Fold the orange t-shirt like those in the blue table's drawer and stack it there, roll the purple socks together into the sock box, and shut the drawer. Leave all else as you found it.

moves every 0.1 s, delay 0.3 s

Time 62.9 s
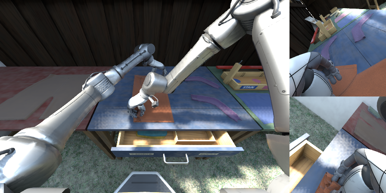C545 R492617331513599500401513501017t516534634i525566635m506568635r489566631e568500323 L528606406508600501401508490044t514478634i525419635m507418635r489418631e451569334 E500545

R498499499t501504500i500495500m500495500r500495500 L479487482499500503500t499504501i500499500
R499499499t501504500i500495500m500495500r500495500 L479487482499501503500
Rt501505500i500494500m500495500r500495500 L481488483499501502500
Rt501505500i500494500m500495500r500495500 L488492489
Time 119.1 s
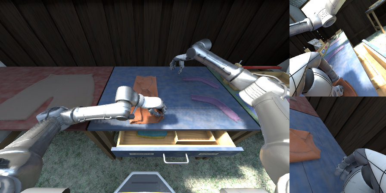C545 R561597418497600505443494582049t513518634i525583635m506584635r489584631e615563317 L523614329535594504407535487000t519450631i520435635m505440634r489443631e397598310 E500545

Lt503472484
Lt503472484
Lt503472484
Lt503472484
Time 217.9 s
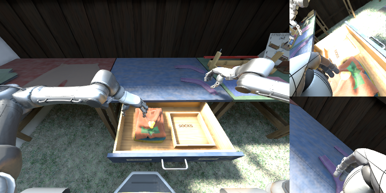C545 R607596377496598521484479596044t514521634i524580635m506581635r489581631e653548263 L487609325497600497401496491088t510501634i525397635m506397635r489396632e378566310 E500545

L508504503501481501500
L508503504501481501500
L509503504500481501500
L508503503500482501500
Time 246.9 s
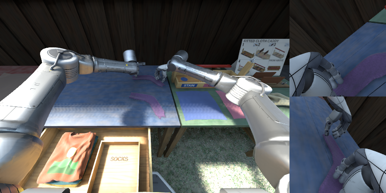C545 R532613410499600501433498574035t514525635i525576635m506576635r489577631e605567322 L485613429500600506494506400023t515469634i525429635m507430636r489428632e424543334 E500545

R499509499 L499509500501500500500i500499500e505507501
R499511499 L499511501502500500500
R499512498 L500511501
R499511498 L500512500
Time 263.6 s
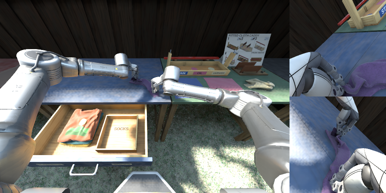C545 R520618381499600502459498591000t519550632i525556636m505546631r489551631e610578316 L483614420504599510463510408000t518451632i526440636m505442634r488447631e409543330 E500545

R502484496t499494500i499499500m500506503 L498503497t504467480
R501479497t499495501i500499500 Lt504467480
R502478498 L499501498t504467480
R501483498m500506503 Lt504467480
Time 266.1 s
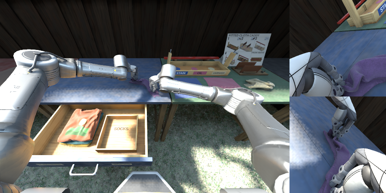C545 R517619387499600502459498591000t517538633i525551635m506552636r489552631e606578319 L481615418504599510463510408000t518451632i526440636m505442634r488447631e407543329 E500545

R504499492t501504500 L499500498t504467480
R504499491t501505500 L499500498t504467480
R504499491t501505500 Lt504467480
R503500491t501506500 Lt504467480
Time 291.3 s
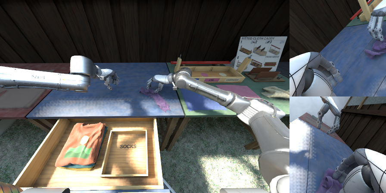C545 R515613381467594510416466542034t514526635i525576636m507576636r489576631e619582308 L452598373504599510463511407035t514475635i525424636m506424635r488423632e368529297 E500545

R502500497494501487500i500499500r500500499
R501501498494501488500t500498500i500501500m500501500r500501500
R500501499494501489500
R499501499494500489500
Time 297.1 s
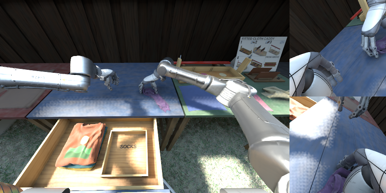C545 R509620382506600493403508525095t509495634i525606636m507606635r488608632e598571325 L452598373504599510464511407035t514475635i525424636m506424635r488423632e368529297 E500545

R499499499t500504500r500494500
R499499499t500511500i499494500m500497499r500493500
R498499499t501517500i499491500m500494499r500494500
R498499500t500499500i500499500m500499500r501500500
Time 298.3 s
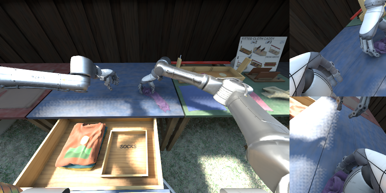C545 R506620382509599492404510526059t512513634i525588636m507588636r489589632e595571327 L452598373504599510463511407035t514475635i525424636m506424635r488423632e368529297 E500545

R498499499t500501500i500499500m500499500r500500499
R498499499499501498500t500504500i500497500m500497500r500498500
R498499500499501497500t500499500i500500501m500499500r500498500
R497498500499501496500t501504500i500496500m500495500r500495500
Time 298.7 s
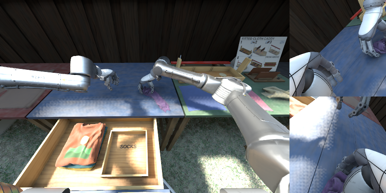C545 R506620382510599492404512527053t513516634i525585636m507585636r489584632e594570327 L452598373504599510463511408035t514475635i525424636m506424635r488423632e368529297 E500545

R497498500499501495500t501504500i500495500m500495500r500495500
R497498499499501495500i500494500m500495500r500495500
R497498500499501495500t501504500i500495500m500495500r500495500
R497499500498501495500t501504500i500495500m500495500r500497500
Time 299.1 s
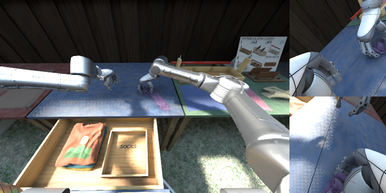C545 R504620382514599490405516528047t513519634i525582636m507582635r489580631e591569329 L452598373504599510464511407035t514475635i525424636m506424635r488423632e368529297 E500545

R497499499498501495500
R498498500499501495500t501505500i500496500m500496500r500498500
R497498500499500495500i500494500m500495500r500495500
R498499499498500494500t501504500m500495500r500495500
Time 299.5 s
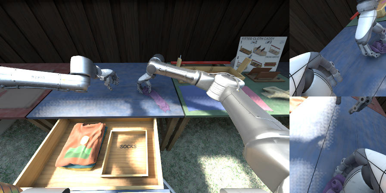C545 R503619383521597488407524529035t514524634i525575636m507575636r489574631e586567330 L452598373504599510464511407035t514475635i525424636m506424635r488423632e368529297 E500545

R498499500498500494500t501504500m500496500r500496500
R497499500498500493500t501504500
R497499500498501493500t500501500i500498500r500498500
R498498499498501494500t500506499i499495499m500497499r500495500
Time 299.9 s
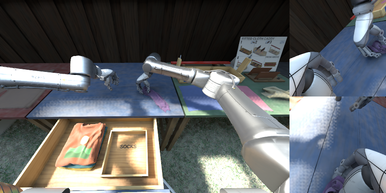C545 R502619383528595485409531529026t515528634i525570636m507571636r489571631e581564332 L452598373504599510464511407035t514475635i525424636m506424635r488423632e368529297 E500545

R500499499499500496500t500502500i500500499m500500499r500500499
Ri500501500r500501500
Rm500501500
hold
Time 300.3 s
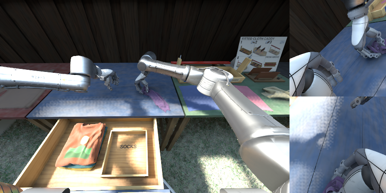C545 R501619383537591481413541528019t515532634i525566635m507568636r489567632e575562334 L452598373504599510464511407035t514475635i525424636m506424635r488423632e368529297 E500545

Rt500502500i500499500r500498500
Rt501505500i500495500m500496500r500495500
Rt501505500
Rm500495500
R501498499501500502500t501505499i500497499m500499500r500495500
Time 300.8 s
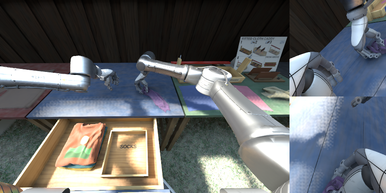C545 R501619383539590482414543528018t516534634i525567635m507568635r489567631e574561334 L452598373504599510463511408035t514475635i525424636m506424635r488423632e368529297 E500545

R501496499502501506500t500502500i500498500m500499500r500498500
R503494498504503511500t501505500i500495500m500496500r500497500
R505494498505505514500t501506500i500494500m500494500r500495500e531508492
R506493497506505516500t501507499i499493499m500494499r500494500
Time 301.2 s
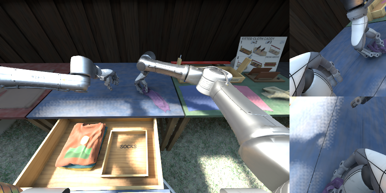C545 R501619383537591482413541528011t516536635i525563635m507565636r489562632e574561334 L452598373504599510464511407035t514475635i525424636m506424635r488423632e368529297 E500545

R507493497506506516500t501504499i499492499m500493499r500494500
R507493497506506516500i499492499m500492499r500494499
R507494496507506516500i499491498
R508495496507505516500m499491499
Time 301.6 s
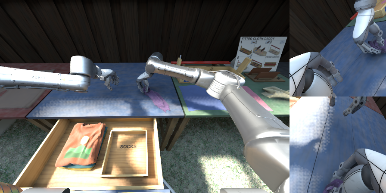C545 R502616383517598488409521536008t516537636i526560637m507562637r489557632e586564331 L452598373504599510463511408035t514475635i525424636m506424635r488423632e368529297 E500545

R508496495507505516500t502510497m499495497
R508497495507506516500t502516496i498493497m499494496r500499500
R508499495508507515500t503522494i497490496m500493495
R508500495508508515500t503523493i497489496
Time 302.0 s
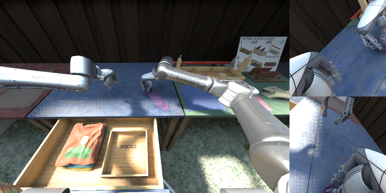C545 R504614382495600497410496544008t515533636i526556636m507558638r489552631e600572324 L452598373504599510463511408035t514475635i525424636m506424635r488423632e368529297 E500545

R508500494509508515500t503523493
R508501494509508515500t503523493
R507502494509507515500t503522493
R507503494510506514500t503522493
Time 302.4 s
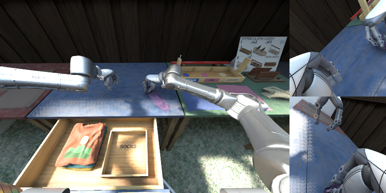C545 R506613381474596510419473551006t516534636i525554636m507558637r489552631e610582315 L452598373504599510463511408035t514475635i525424636m506424635r488423632e368529297 E500545

R507504493510506513500t503522494
R506505494509506513500t503521494
R505506494509506512500t503521494
R505507495509506511500t503521493
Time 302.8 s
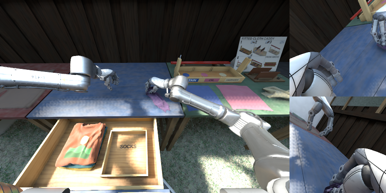C545 R508613379457587526431450553005t516536635i526555636m508559637r489552631e615598302 L452598373504599510463511408035t514475635i525424636m506424635r488423632e368529297 E500545

R503505496506504507500t503521493
Rt503521493
R500501500t502521494
Rt502521494
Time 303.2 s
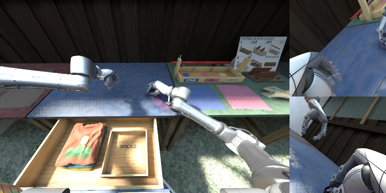C545 R510615378447575539445434551005t516536636i526556636m508559637r489552631e613615289 L452598373504599510463511408035t514475635i525424636m506424635r488423632e368529297 E500545

Rt502521494
Rt503521494
Rt503521493
Rt503521493
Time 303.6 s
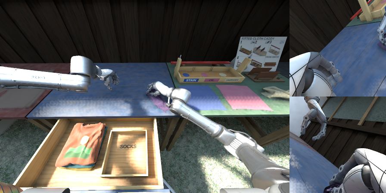C545 R510616378447574541446433551005t516536636i526556636m508559637r489552631e612617286 L452598373504599510463511407035t514475635i525424636m506424635r488423632e368529297 E500545

R501498497500502500500t503521493
R502497494500507500500t502521494
R504497491500512500500t502521494
R505498489501514500500t503521494
R506499490501514500500t503521493
R506501491500514500500t503521493m498490496
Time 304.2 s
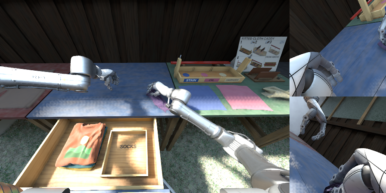C545 R510615377448574542448433553005t516536636i526556636m508560637r489552631e609621284 L452598373504599510463510407035t514475635i525424636m506424635r488423632e368529297 E500545

R506503492500512500500t503521493
R504503493500508500500t503521493
R503502495499505499500t502519494i497490496m500492496r500501500
R502501497496502497500t501512496i499498499m500497497r500506500
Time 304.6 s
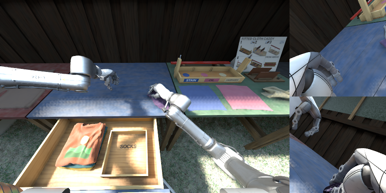C545 R513615374457574552459433562005t516536636i526556636m507560637r489552631e598633274 L452598373504599510463511407035t514475635i525424636m506424635r488423632e368529297 E500545

R501500498494500496500t501504498i500508500m500503497r500511501
R501499498493500496500t500502499i500511501m500505498r500512500
R502499497491500495500t501507499i499503499m500499499r500503500
R502498497490499494500t501503499i499503497m500500499r500502499
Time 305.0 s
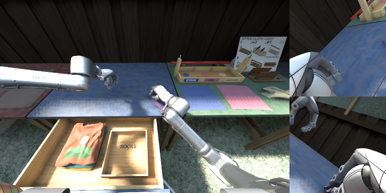C545 R514617372463576553463435567006t516535636i525555636m507559637r489553631e593636271 L452598374504599510463511408035t514475635i525424636m506424635r488423632e368529297 E500545

R502498497489499493500t500499499i499504497m500503499r500504500
R502498498488499492500t499495498i499508497m500507498r500507500
R502497498489499493500t500500499i500502499m500501499r500502500
R501497497492500495500t500497499i500501501m500502500r500502500
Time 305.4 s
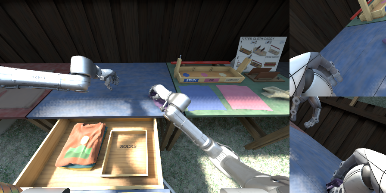C545 R515617371468584543458447574009t516538635i525563636m507563636r489562631e596632278 L452598374504599510463511407035t514475635i525424636m506424635r488423632e368529297 E500545

R501498497494500496500t499495501i501502502m500504501r500504500
R502499497495499497500t499492501i500506502m500507501r500508500
R502498498495499497500t499493501
R502498497495500497500m500503500
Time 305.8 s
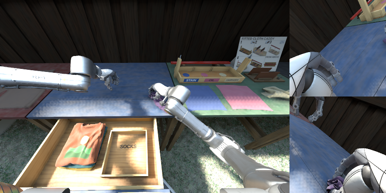C545 R515617370476592530453462580016t516535634i524568634m507567634r489567631e598626287 L452598373504599510464511407035t514475635i525424636m506424635r488423632e368529297 E500545

R501498497495500497500
R501499497496500497500t499496500i500504500m500504500r500504500
R502498498496500497500t499493500i500507500m500507500r500507500
R502498498496500498500
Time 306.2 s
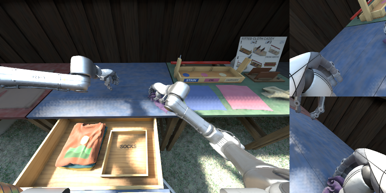C545 R516617369480595523451470582030t515527634i525574636m507574635r489575631e599622291 L452598373504599510464511407035t514475635i525424636m506424635r488423632e368529297 E500545

R502498497496499498500
R502498497496499497500
R502497497496500498500i500501500m500501500r500501500
R501496497498500499500t499496500i500504500m500504500r500504500
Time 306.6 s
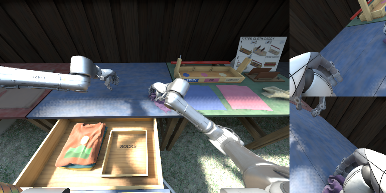C545 R517616368484597518450476584040t514523634i525579636m507579635r489580631e599620294 L452598373504599510464511407035t514475635i525424636m506424635r488423632e368529297 E500545

R502496497499500499500t499494500i500506500m500506500r500506500
R502495497
R501494498499500499500t500500499i501500500m499500500r500501500
R500492500t500498500i500502500m500502500r500502500
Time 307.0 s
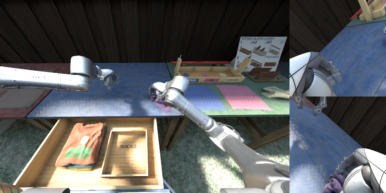C545 R517616366486598512449483584047t513520634i525582636m507582635r488583631e599618297 L452598373504599510463511407035t514475635i525424636m506424635r488423632e368529297 E500545

R500492501499500500500t499495500i500505500m500505500r500505500
R499492501499500500500t499494500i500506500
R500493500499500499500m500504500r500504500
hold
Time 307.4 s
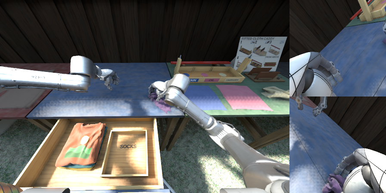C545 R518614366488599511449484585054t513516634i525586636m506586635r488587631e599616299 L452598373504599510463511407035t514475635i525424636m506424635r488423632e368529297 E500545

hold
hold
R499499502498497499500t500497500i500503500m500503500r500503500
R498499505497495498500
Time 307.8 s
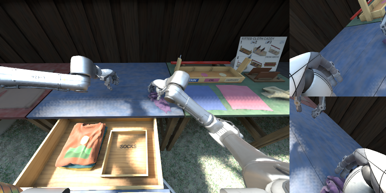C545 R517611367489599510449486585065t512510634i525592636m507592635r488592631e598614301 L452598373504599510464511407035t514475635i525424636m506424635r488423632e368529297 E500545

R498498507496494498500
R499498507496494498500i500501500
R498499506496494497500t500497500i500503500m500503500r500503500
R497500506496495497500
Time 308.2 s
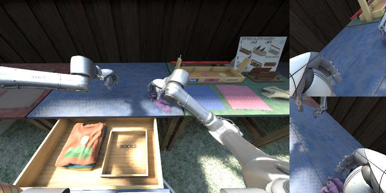C545 R517612368490599507446489583070t512508634i525594636m507594635r488595631e598612303 L452598373504599510464511407035t514475635i525424636m506424635r488423632e368529297 E500545

R497502506496495496500
R497502506496495496500t500498500i500501500
R498504504496496497500m500501500
R499506502496498498500
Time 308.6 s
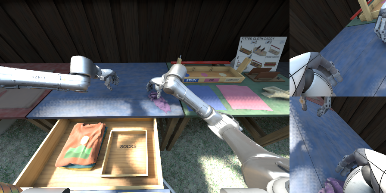C545 R516612370493600500439496579075t511506634i525596636m507597635r488597631e597608307 L452598373504599510463511407035t514475635i525424636m506424635r488423632e368529297 E500545

R500508501497499498500
R500508500497499497500i500501500
R500508500498499497500i500500499
R500507500
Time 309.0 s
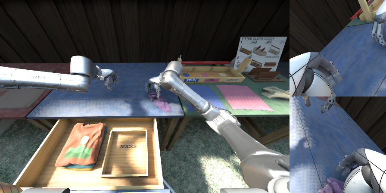C545 R515613372498600494434503575077t511504634i525597636m507598635r488598631e595605311 L452598373504599510464511407035t514475635i525424636m506424635r488423632e368529297 E500545

R501507499499500499500
R501507499498500499500t500501500i500497500m500498500r500498500
Rt501504500i500494501m500495500r500495500
R499501500t501508500i500493501m500491500
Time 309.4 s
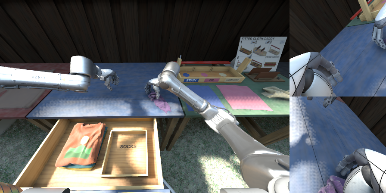C545 R515617373502600490434509574078t511504634i525597635m507598635r488598631e594604311 L452598373504599510464511407035t514475635i525424636m506424635r488423632e368529297 E500545

R499499500500500499500t501509500i500494500m500495500r500495500
R499499501499500499500t501504500i500496500m500495500r500495500
Rt501503500m500497500r500495500
R499500501t500503500i500498500m500498500r500494500
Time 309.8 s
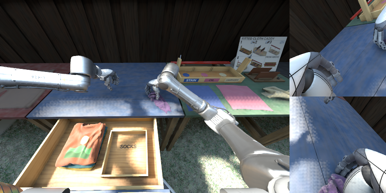C545 R515619373503599489434511574069t512507634i525592636m507593635r488594631e593604311 L452598373504599510464511407035t514475635i525424636m506424635r488423632e368529297 E500545

R499499500500500499500t500501500i500499500m500499500r500499500
R499499500499500499500t500503500i500498500m500498500r500498500
R499499501499500499500t501505500i500495500m500494500r500496500
R499499501498500499500t501509500i500492500m500491500r500495500
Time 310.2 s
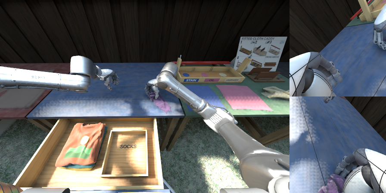C545 R514620373504599487434512574059t512513634i525588636m507588635r488588631e592604312 L452598373504599510464511407035t514475635i525424636m506424635r488423632e368529297 E500545

R499499501498500498500t501505500i500495500m500495500r500495500
R499499501498501498500t501504500i500495500m500495500r500495500
R499499501498501498500t501503500i500496500m500496500r500495500
R499498501498500498500
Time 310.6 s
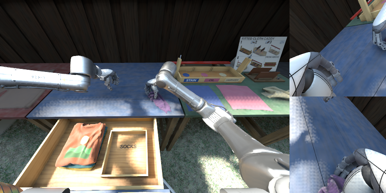C545 R514620374506599486434515574049t513518634i525583635m506583635r488584631e591603314 L452598373504599510464511407035t514475635i525424636m506424635r488423632e368529297 E500545

R499498501498500498500t500504499i500497499m500499499r500494500
R499499501498501498500t500501500i500499500m500499500r500499500
R498500501497501497500t500503500i500496500m500495500r500496500
R498499502495500496500t500503500m500496500r500495500
